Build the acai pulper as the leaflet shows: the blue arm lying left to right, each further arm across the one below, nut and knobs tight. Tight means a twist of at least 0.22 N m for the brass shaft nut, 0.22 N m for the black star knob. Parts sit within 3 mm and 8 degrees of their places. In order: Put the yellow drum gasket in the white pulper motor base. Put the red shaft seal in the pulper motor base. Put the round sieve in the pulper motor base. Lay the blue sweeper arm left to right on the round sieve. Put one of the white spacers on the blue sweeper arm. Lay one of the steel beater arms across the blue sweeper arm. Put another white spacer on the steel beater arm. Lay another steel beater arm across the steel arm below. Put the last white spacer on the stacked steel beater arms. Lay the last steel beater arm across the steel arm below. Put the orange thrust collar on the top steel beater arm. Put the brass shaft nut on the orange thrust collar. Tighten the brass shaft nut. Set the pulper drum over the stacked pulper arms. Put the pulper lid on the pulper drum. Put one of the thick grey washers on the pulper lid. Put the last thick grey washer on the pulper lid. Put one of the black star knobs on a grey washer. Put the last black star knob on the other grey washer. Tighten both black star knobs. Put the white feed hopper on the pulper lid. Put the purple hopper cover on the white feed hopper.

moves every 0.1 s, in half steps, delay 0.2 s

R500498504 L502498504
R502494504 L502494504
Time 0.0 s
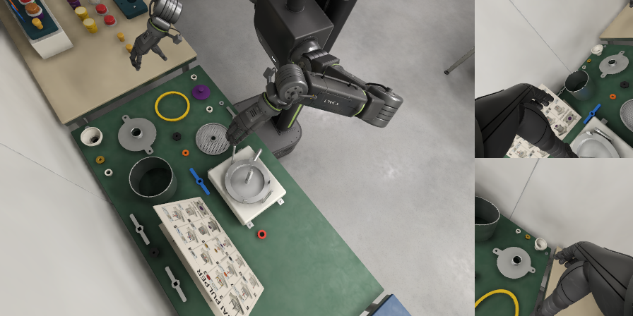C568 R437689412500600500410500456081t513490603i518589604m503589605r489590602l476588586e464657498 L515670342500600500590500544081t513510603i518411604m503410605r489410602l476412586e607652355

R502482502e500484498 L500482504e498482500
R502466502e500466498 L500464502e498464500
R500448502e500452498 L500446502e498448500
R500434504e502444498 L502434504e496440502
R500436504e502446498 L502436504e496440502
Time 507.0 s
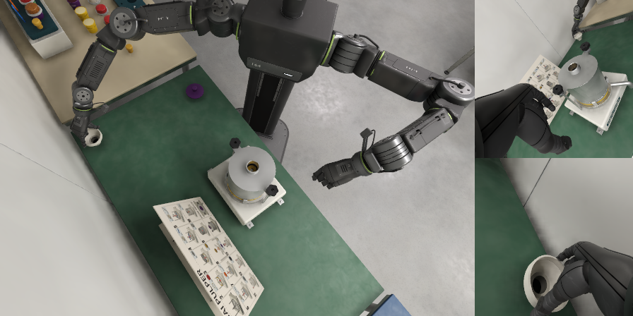C568 R367756372500600500460500408056t512492603i513585605m506537562r492534555l482533550e421672436 L576684313500600500597500522030t513490604i512431605m506464563r492466556l482467550e657648361

Rt500515504i500485503
Rt500516504m500500497l501500498
Rm500500497r500500498l501500498
Ri501484502r500500498
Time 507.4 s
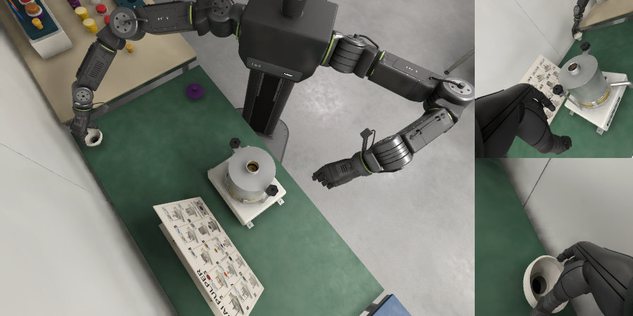C568 R367756372500600500460500408054t512493604i513583605m506537559r492534553l482533548e421672436 L576684313500600500597500522030t513490604i512431605m506464563r492466556l482467550e657648361

Rt500514503m500500497r500500498l500500498
hold
Ri500486502m500500498r500500498l500500498
Rm500500498r500500498
hold
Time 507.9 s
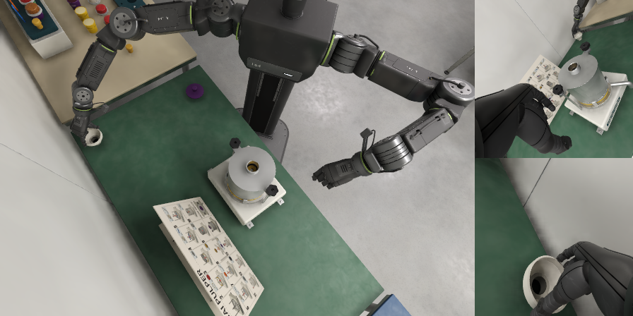C568 R367756372500600500460500408054t512493604i513583605m506537555r492533549l482533544e421672436 L576684313500600500597500522030t513490604i512431605m506464563r492466556l482467550e657648361

R504486502
R508466501m500501499r500501499l500501499
R524440502
R552424501
R573424504
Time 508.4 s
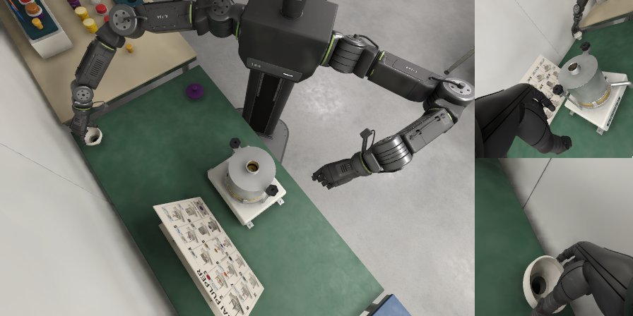C568 R368753372500600500460500408054t512493604i513583605m506537553r492534548l482534544e420670437 L576684313500600501597500522030t513490604i512431605m506464563r492466556l482467550e657648361

R579434503t501514503r500501499l500501499
R562454502
R538474501
hold
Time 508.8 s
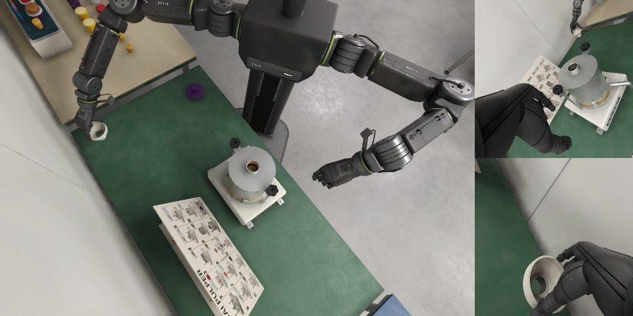C568 R380740372499600500460500408055t512493604i513583605m506538553r492535547l482535543e421664452 L576684313500600500597500522030t513490604i512431605m506464563r492466556l482467550e657648361

Rt500515503r499501500
hold
hold
hold
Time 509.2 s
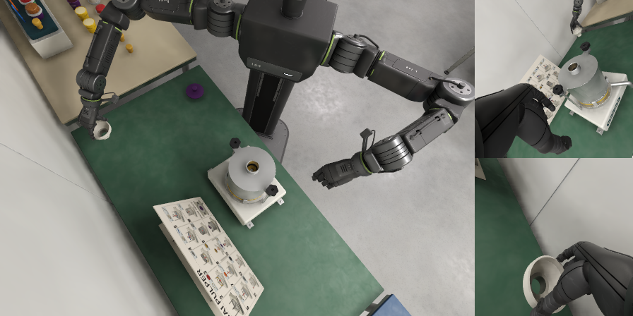C568 R382739372500600500460500408055t512493604i513583605m506538553r492535547l482535542e421664454 L576684313500600501597500522030t513490604i512431605m506464563r492466556l482467550e657648361

hold
B500502498
B499508492
B498517483
B498526474
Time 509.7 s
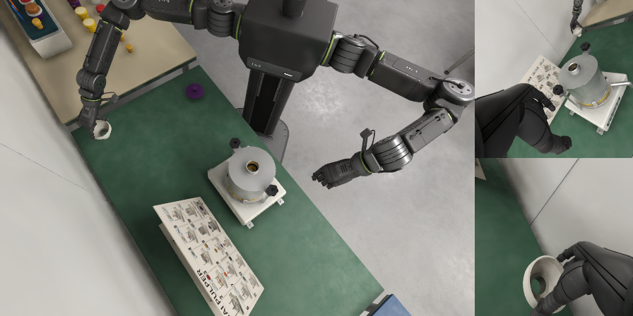C568 R382739373500600500460500408055t512493604i513583605m506538553r491536547l482535542e422664454 L576684312500600500598500522030t513490604i512431605m506464563r492466556l482467550e657648361

B497534465
L508500499 B496542457
B496550450
B497556443
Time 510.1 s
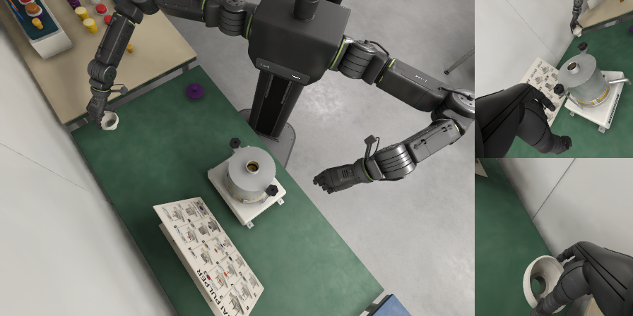C568 R388739385500600500452500412055t512493604i513583605m506538553r491536547l482535542e433664461 L577684308500600500599500513030t513490604i512431605m506464563r492466556l482467550e661649351

B497561438
B496565434
B496569430
B497571428
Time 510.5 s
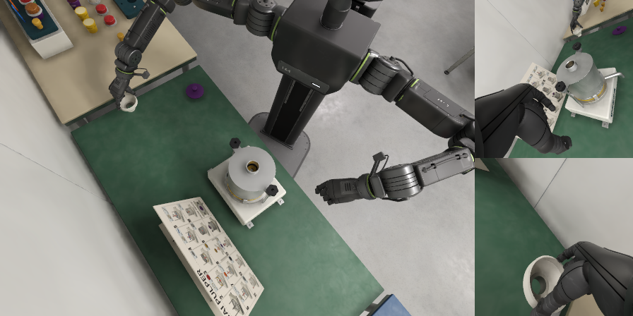C568 R405739407500600500438500422054t512493604i513583605m506538553r491536547l482535542e460664474 L577684299500600500600500496030t513490604i512431605m506464563r492466556l482467550e668649328

B497571428
B496570428
B496569429
B497566433
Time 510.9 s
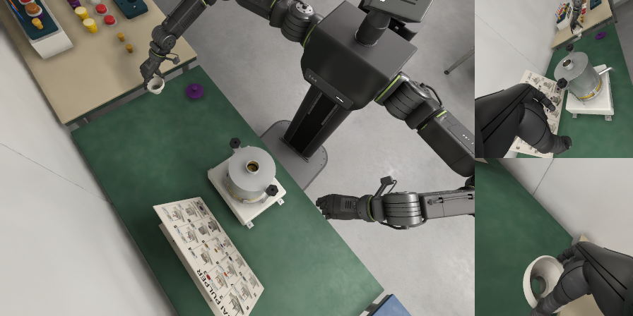C568 R434739433500600500421500439054t512493604i513583605m506538553r491536547l482535542e508664485 L576684287500600500596500472030t513490604i512431605m506464563r492466556l482467550e670648290

B497562437
B496557442
B496551448
B497544455
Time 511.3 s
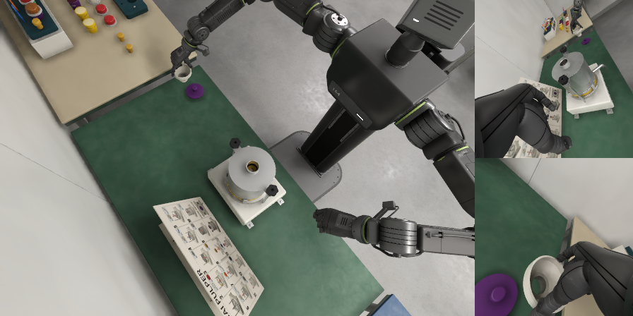C568 R461739448500600500411500455054t512493604i513583605m506538553r491536547l482535542e543664486 L572684278500600501589500455030t513490604i512431605m506464563r492466556l482467550e665648263

B497537462
B497529471
B498520480
B499510490
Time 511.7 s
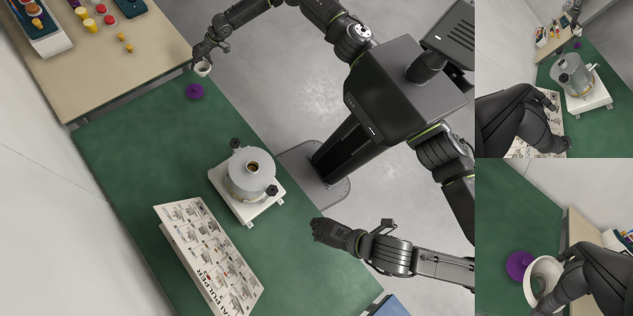C568 R479739455500600500406500466054t512493604i513583605m506538553r491536547l482535542e565664482 L569684273500600501583500445030t513490604i512431605m506464563r492466556l482467550e660648248

hold
hold
hold
hold
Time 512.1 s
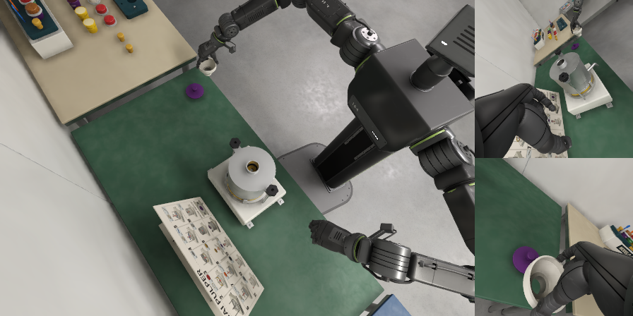C568 R481739456500600500406500467054t512493604i513583605m506538553r491536547l482535542e568664482 L569684272500600500582500443030t513490604i512431605m506464563r492466556l482467550e659648245

hold
R505474493
R507452487
R513430465
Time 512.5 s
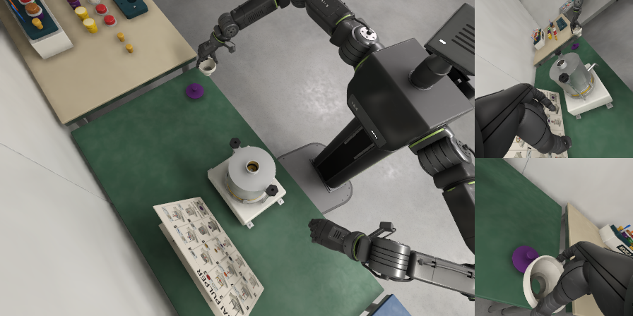C568 R481738456500600500406500467054t512493604i513583605m506538553r491536547l482535542e568664482 L569684272500600500582500443030t513490604i512431605m506464563r492466556l482467550e659648245

R523420438
R532422411500498500500
R539430394500494500500
R542438384500492500500
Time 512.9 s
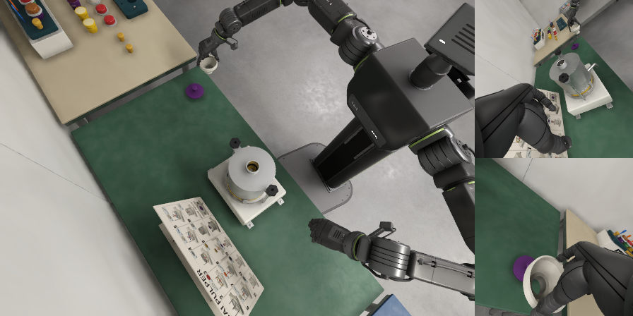C568 R484726447500600500406500467054t512493604i513583605m506538553r491536547l482535542e572664484 L569684273500600500582500443030t513490604i512431605m506464563r492466556l482467550e659648245

R541444380500492500500
R543446380500492498500
R543448380500492498500t500513503i500485502
R543446378500490500500
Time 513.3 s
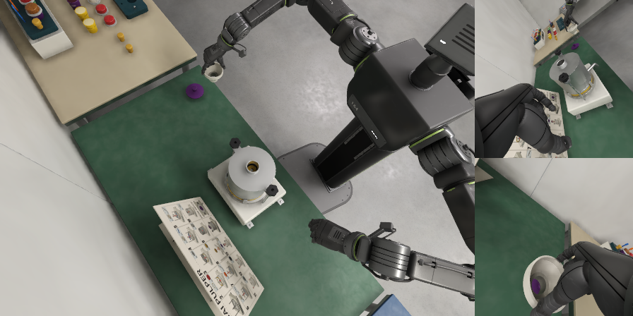C568 R491716427500600501407500463054t512493604i513583605m506538553r491536547l482535542e570662483 L569684272500600500582500443030t513490604i512431605m506464563r492466556l482467550e659648245

R543446380498490500500
R543446380498492500500e446472459
R543446380498492500500e442466453
R543446380500492500500e437460445
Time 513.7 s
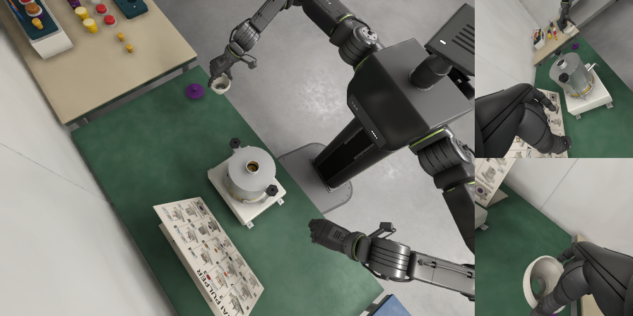C568 R497708409500600501409500459055t512493604i512582605m506538553r491536547l482535542e565660480 L569684272500600500582500443030t513490604i512431605m506464563r492466556l482467550e659648245

R544448382500492500500e436456435
R544446382500492500500e435456426
R544446382500492500500e439452421
R544446382500490498500
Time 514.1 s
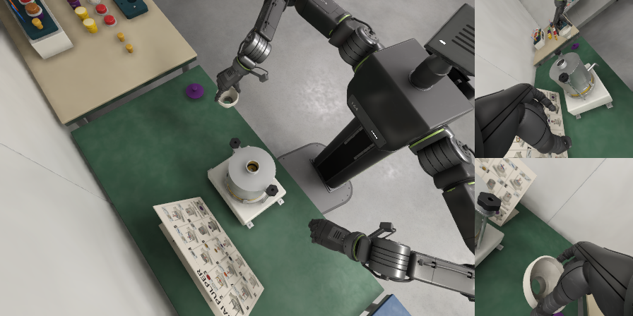C568 R505698386499600501411500454055t512493604i512582605m506538553r491536547l482535542e552652468 L569684272500600500582500443030t513490604i512431605m506464563r492466556l482467550e659649245

R542448382500490498500
R542446382498490500500
R543448380498492500500e460446395
R544448382498492500500e472434390
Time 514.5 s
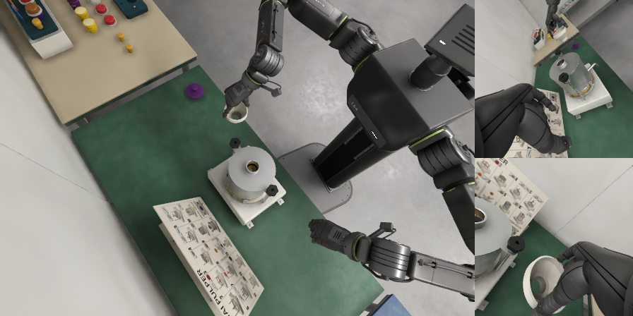C568 R512689365500600501414501449055t512493604i512582605m506538553r491536547l482535542e542644452 L569684272500600500582500443030t513490604i512431605m506464563r492466556l482467550e659649245

R544448382500492500500e484428385
R544450382500492500500e496424384
R544456382500492502500e502436383
R540486388498492502500e500462388
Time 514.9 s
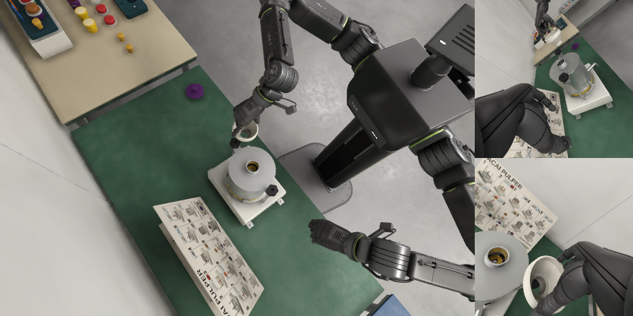C568 R519681344500600501416501446055t512493604i512582605m506538553r491536547l482535542e538632433 L569684272500600500582500443030t513490604i512431605m506464563r492466556l482467550e659649245

R537520400498492502500e495494398
R526552431498492500500e490516429
R513564465e488528459
R505550491498496500500e491524485
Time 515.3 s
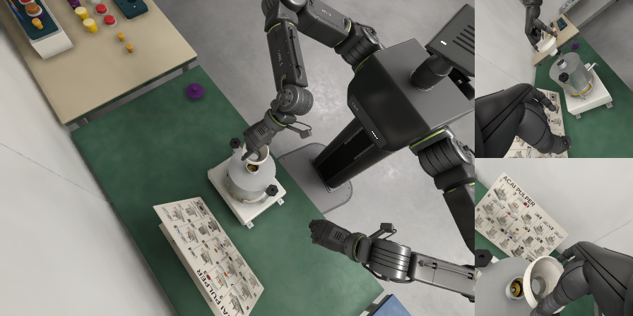C568 R525682326500600502419501442055t512493604i512582605m506538553r491536547l482535542e538628415 L569684272500600500582500443030t513490604i512431605m506464563r492466556l482467550e659648245

R502526502
hold
hold
hold
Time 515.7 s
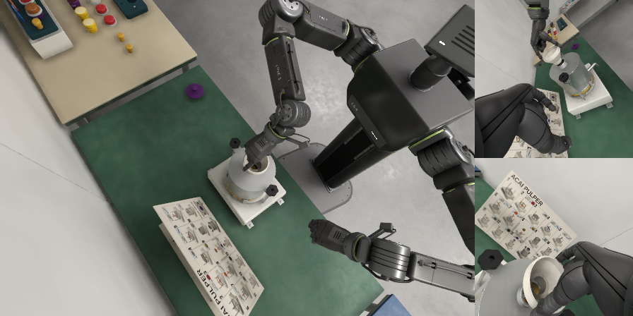C568 R526688325500600501420500440055t512493604i512582605m506538553r491536547l482535542e537631413 L569684272500600500582500443030t513490604i512431605m506464563r492466556l482467550e659649245

Rt500515503i501486502
hold
R500500504
R501500506
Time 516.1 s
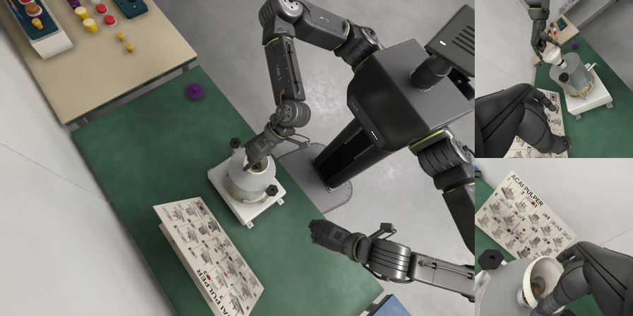C568 R526688324500600501420500440055t512493604i513583606m506538553r491536547l482535542e537631413 L569684272500600500582500443030t513490604i512431605m506464563r492466556l482467550e659649245

R501500508
hold
hold
R500498504
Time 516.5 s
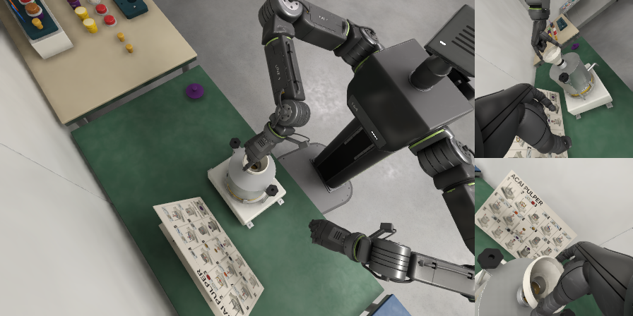C568 R526688325500600501420500440055t512493604i513583606m506538553r491536547l482535542e537631414 L569684272500600500582500443030t513490604i512431605m506464563r492466556l482467550e659649245

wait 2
R501506506
R501516510502500502500
R503526510
R503532508
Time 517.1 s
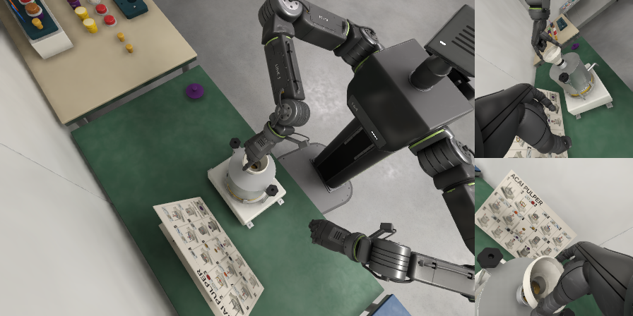C568 R526689325500600501420500440055t512493604i513583606m506538553r491536547l482535542e537631414 L569684272500600500582500443030t513490604i512431605m506464563r492466556l482467550e659649245

R502532504
R502528504
R500516504t501514503
hold
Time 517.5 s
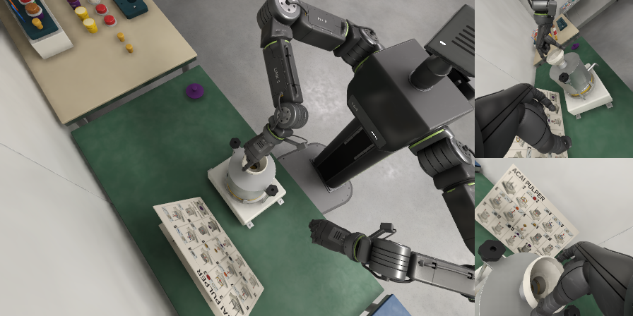C568 R526694326499600502420500440055t512493604i513583606m506538553r491536547l482535542e536634414 L569684272500600500582500443030t513490604i512431605m506464563r492466556l482467550e659649245

R500502504
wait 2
Rt501507502i500493501
Rt499500500i500499500
Rt500499500i500501500
Rt500499500i500502500
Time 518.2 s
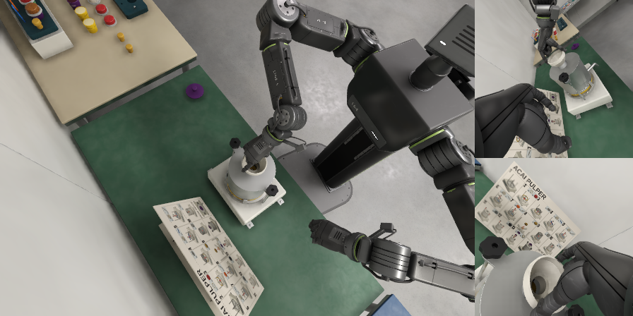C568 R526696326499600502420500440055t512492604i513583605m506538553r491536547l482535542e536635414 L569684272500600500582500443030t513490604i512431605m506464563r492466556l482467550e659649245

Ri500502500
Ri500501500
hold
hold
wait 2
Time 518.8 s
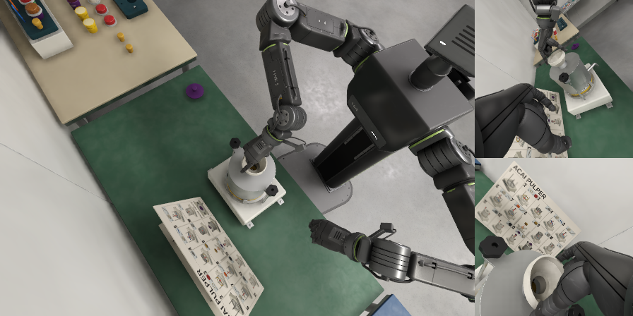C568 R526696326499600502420500440059t512491604i513587605m506538553r491536547l482535542e535635414 L569684272500600500582500443030t513490604i512431605m506464563r492466556l482467550e659649245

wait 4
Ri501500500
hold
hold
hold
R502500502
hold
hold
Rt500501500
Ri500501500
Ri499501500
hold
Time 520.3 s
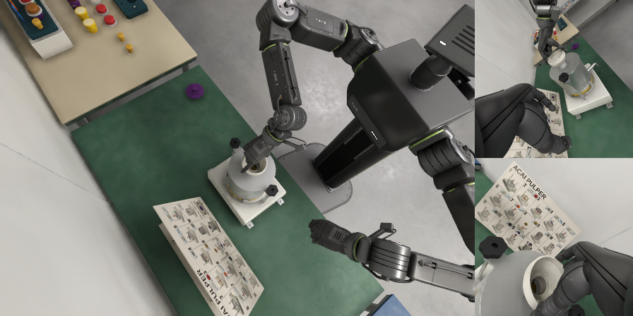C568 R526696326499600502420500440059t512491604i514586605m506538553r491536547l482535542e535635413 L569684272500600500582500443030t513490604i512431605m506464563r492466556l482467550e659649245

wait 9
Ri501500500
hold
hold
hold
hold
hold
hold
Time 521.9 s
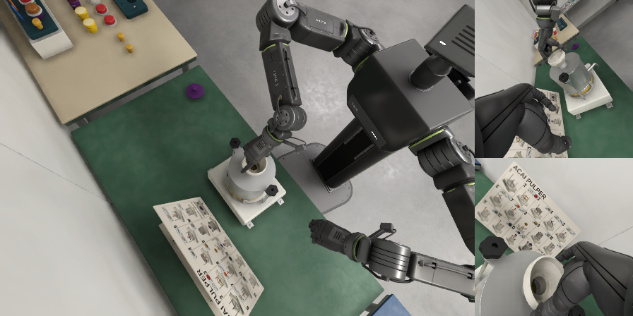C568 R526696326499600502420500440058t512491603i514586605m506538553r491536547l482535542e535635413 L569684272500600500582500443030t513490604i512431605m506464563r492466556l482467550e659649245

Rt500500499i500501499
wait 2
Rt500500501
hold
Rt500500501i500502499
hold
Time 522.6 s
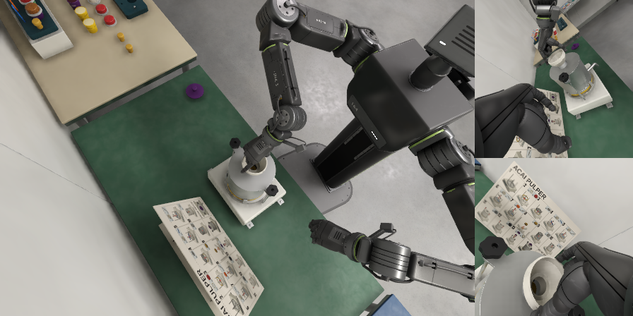C568 R526696326499600502420500440059t512491603i513586605m506538553r491536547l482535542e535635413 L569684272500600500582500443030t513490604i512431605m506464563r492466556l482467550e659649245

hold
Ri500502499
Rt500502500
hold
R499492510i500503498
R494476519500502500500i500503498
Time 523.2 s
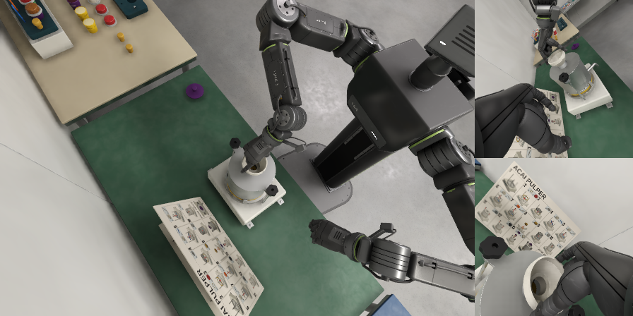C568 R526696326499600502420500440059t512491604i513586605m506538553r491536547l482535542e535635413 L569684272500600500582500443030t513490604i512431605m506464563r492466556l482467550e659649245

R480470542500504500500i500503498e506486540
R464478571e506492570
R453494599500506500500t500499500m500499504r500500501l500499503e506504592
R446508613500506500500t500498500m500500505r500498505
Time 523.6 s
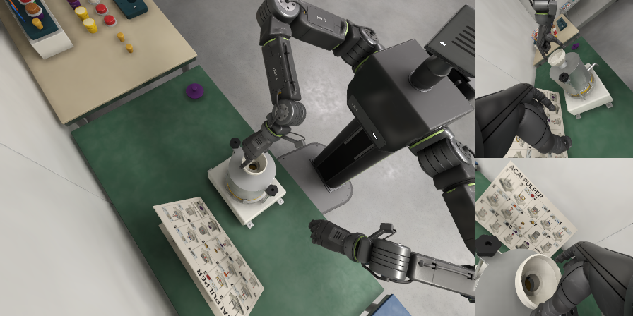C568 R523693332499600502419500442057t512492603i513586605m506538553r491536547l482535542e536633420 L569684272500600501582500443030t513490604i512431605m506464563r492466556l482467550e659649245

R442516618500508500500m500500505r500499504l501498505
R440520618500506498500m500500505l500499502
R440520618500506500500m500499504r501499503l501498503e525534602
R442522618500508500500m500499503e531532596
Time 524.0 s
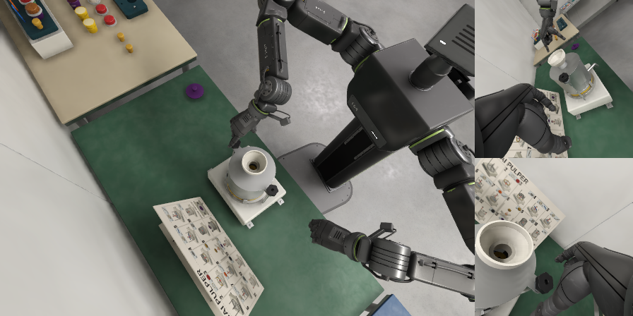C568 R513695351499600501417500445059t512490603i513586605m506537559r491535551l482533547e538637438 L569684272500600500582500443030t513490604i512431605m506464563r492466556l482467550e659649245

R444522617500508500500r500499503l501499502e534532589
R444528617500508500500m500500501
R444534615502506500500
R444542613502506500500l500501501
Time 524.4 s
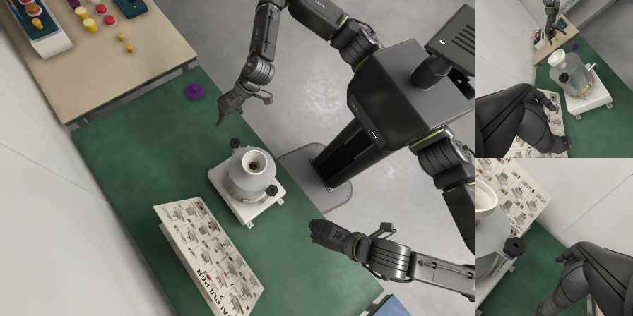C568 R502699371499600501414500448059t512490603i513586605m506536562r492533554l482532549e544643455 L569684272500600500582500443030t513490604i512431605m506464563r492466556l482467550e659648245

R446552609500508500500
R447560605500508500500
R451566603500508500500r500500501
R451570599500506502500
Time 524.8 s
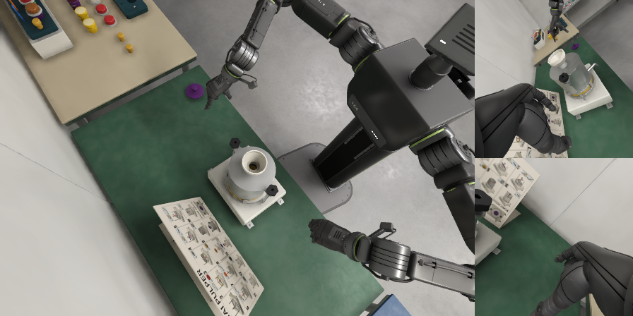C568 R493707390500600501412500452059t512490603i513586605m506537562r492533555l482533550e550651466 L569684272500600500582500443030t513490604i512431605m506464563r492466556l482467550e659648245

R453572599500506502500
R452576597500508502500
R454576596500508500500
R454576596500508500500
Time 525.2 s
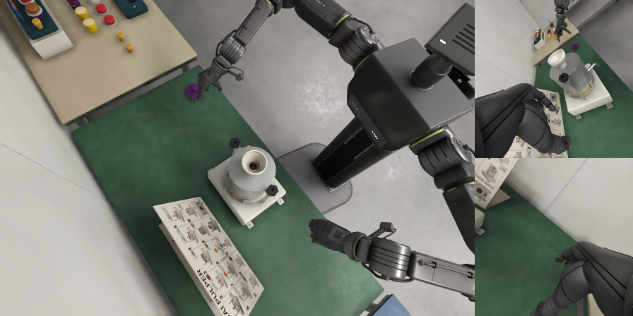C568 R484720406500600501411500455059t512490603i513586605m506537562r492533556l482533550e554657471 L569684272500600500582500443030t513490604i512431605m506464563r492466556l482467550e659648245

R452574597500506500500
R452574597500508502500
R452576595500508502500
R454578592500508502500
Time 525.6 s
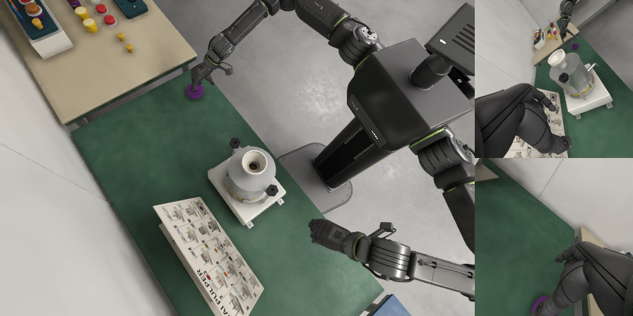C568 R475733423501600500409501459059t512490603i513586605m506537562r492533556l482533550e554661471 L569684272500600500582500443030t513490604i512431605m506464563r492466556l482467550e659648245

R461574580500506502500
R470568563500506502500
R480552540
R490530519
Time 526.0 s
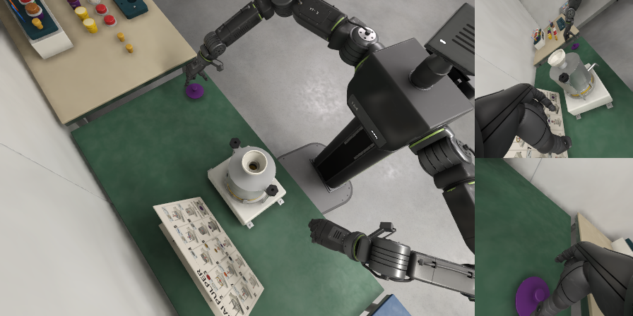C568 R468746437500600500407500462059t512490603i513586605m506537562r492533556l482533550e551666468 L569684272500600500582500443030t513490604i512431605m506464563r492466556l482467550e659648245

hold
hold
hold
hold
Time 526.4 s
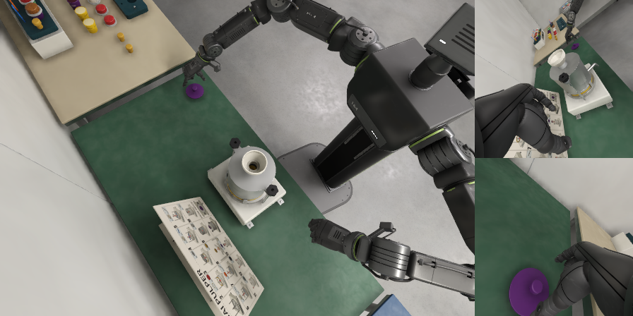C568 R467750440500600500407500463059t512490603i513586605m506537562r492533556l482533550e550668466 L569684272500600500582500443030t513490604i512431605m506464563r492466556l482467550e659648245

hold
R504498498
R504498496
R504498496
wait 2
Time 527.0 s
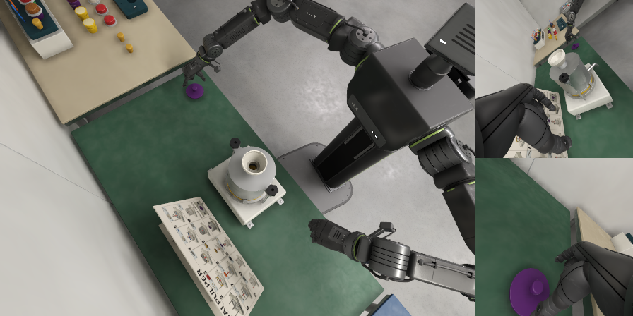C568 R467750439500600500407500463059t512490603i513586605m506537562r492533556l482533550e549668466 L569684272500600500582500443030t513490604i512431605m506464563r492466556l482467550e659648245

hold
R502500500t500503501i499496500
R502504500t500509501i499490500
R502508502t500511501i499489500
R502510502t500512500i500493499
R502510502t500511500i500493500
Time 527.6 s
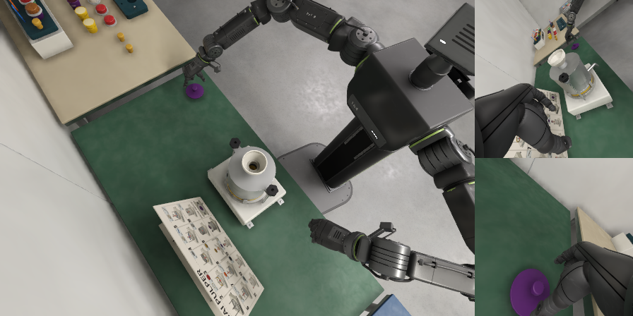C568 R467751439500600500407500463049t512495605i512578606m506537562r492533556l482533550e549668465 L569684272500600500582500443030t513490604i512431605m506464563r492466556l482467550e659648245

R502510502t500511500i500489500
R502512502t500512500i500489500
R502514504t500510500i500491500
R500514502t500504500i500498500
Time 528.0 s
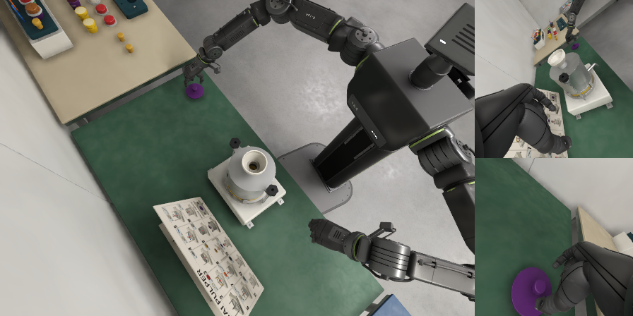C568 R467753439500600500407500463033t512507605i512569606m506537562r492533556l482533550e549669465 L569684272500600500582500443030t513490604i512431605m506464563r492466556l482467550e659648245

R500514502t501502500i501493499r500501499
R502512500t501500500i500498500r500501500
R502512502t500501500i500497500
R502512502t500507499i500495499m500500499r500500499l500500499
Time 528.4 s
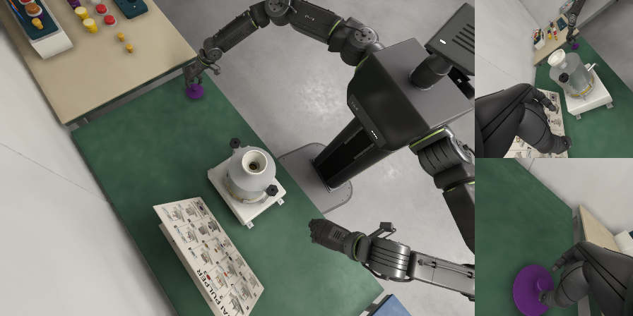C568 R467755440500600500407500463021t512516605i513561606m506537562r492533556l482533550e548671464 L569684272500600500582500443030t513490604i512431605m506464563r492466556l482467550e659648245

R502512500t500502500i500501500m499500500r500499500l500500501
R502512500t500501500
R502510500m500500501r500500501l500500501
R502508500
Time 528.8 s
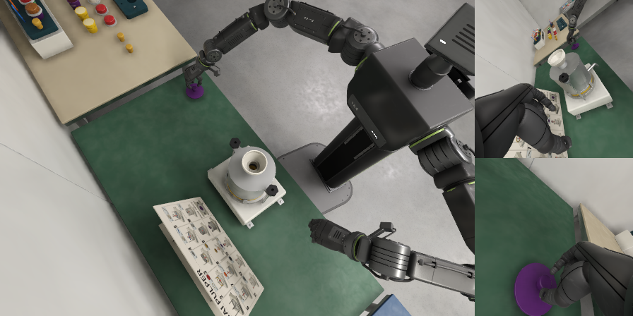C568 R467758440500600500407500463015t513519604i513557605m505537562r492534555l482533550e548673463 L569684272500600500582500443030t513490604i512431605m506464563r492466556l482467550e659648245

R502508500
R502508500
R502506500
R502506500
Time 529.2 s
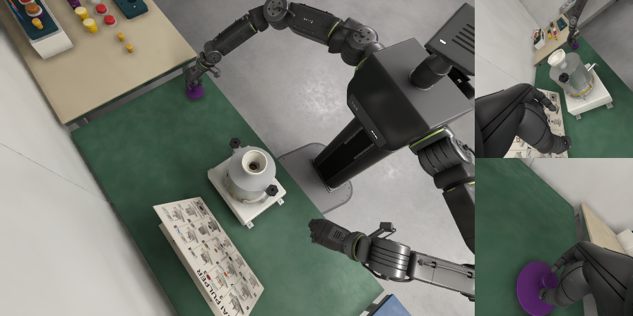C568 R467760440500600501407500463017t513518605i513560606m505537562r492534556l482533550e548674462 L569684272500600500582500443030t513490604i512431605m506464563r492466556l482467550e659648245

hold
R504502500
R502500500
hold
